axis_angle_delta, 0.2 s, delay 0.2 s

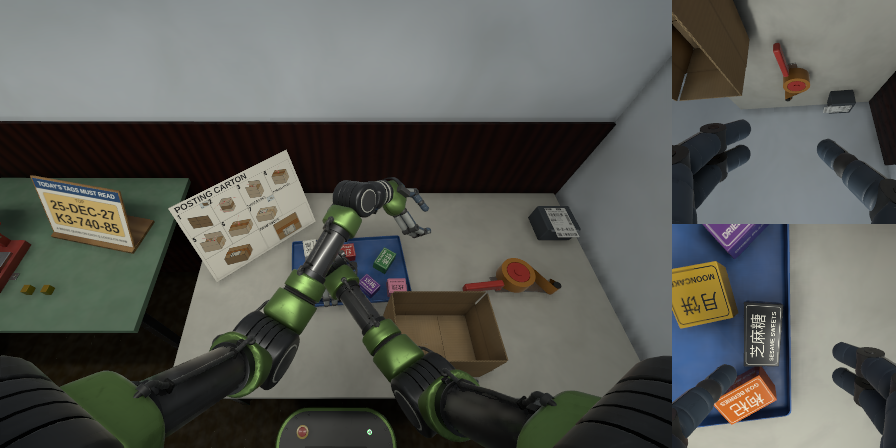R 500 25 102, -13 -2 -99, -98 -14 13, 79, tips 0 -49 145, 12 48 146, -12 48 147. L 582 -222 355, -10 -76 -64, 98 -19 8, 55, tips 0 36 145, 12 -35 147, -12 -35 146. Base. Head 0 55. Camera 97 3 1020, 58 0 -82, 0 -100 0

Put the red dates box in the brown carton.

right position: 0.5 -0.2 -0.3; rotation: 0.40 0.92 -0.05 0.3; gripper: 8.0; thumb: 0.0 0.0 0.0; index: 0.0 0.0 0.0; middle: 0.0 0.0 0.0
left position: 0.7 -0.3 -0.3; rotation: 0.44 0.90 -0.02 0.3; gripper: 5.5; thumb: 0.0 0.0 0.0; index: 0.0 0.0 0.0; middle: 0.0 0.0 0.0
base: 7.5 -2.2 0.1
head: 0.1 0.0
